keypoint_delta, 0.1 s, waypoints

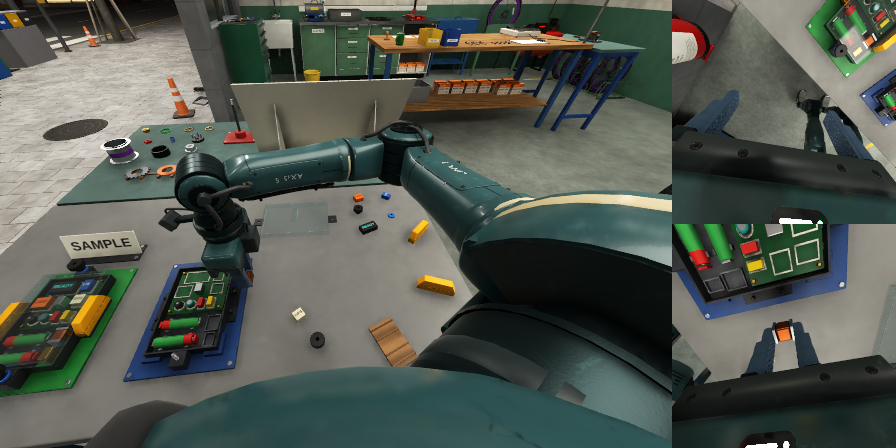R -173 397 273, 1 100 0, -11 0 99, 25. L -568 242 -16, 0 100 0, 80 0 60, 110. Base. Head -37 44. Camera 479, 0 69 72, 100 0 0

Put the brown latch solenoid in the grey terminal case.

R460501463495500523501500473 L500500500 B500500500 E503499
